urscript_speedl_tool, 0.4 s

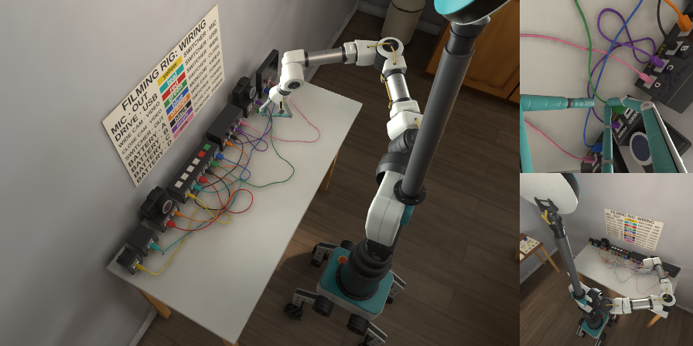R 30 1313 1128, -33 93 18, -82 -38 44, 17, tips 0 -29 167, 5 5 198, -6 7 200. Base. Camera 1367, 0 85 53, 100 0 0

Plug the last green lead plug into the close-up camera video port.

speedl(in_tool([-0.008, 0.014, 0.019, 0.12, -0.08, 0.04]), a=5)
rq_move(211)
set_thumb([0.000, 0.000, 0.000])
set_index([0.000, 0.000, 0.000])
set_middle([0.000, 0.000, 0.000])
set_base([0.000, 0.000, 0.000])
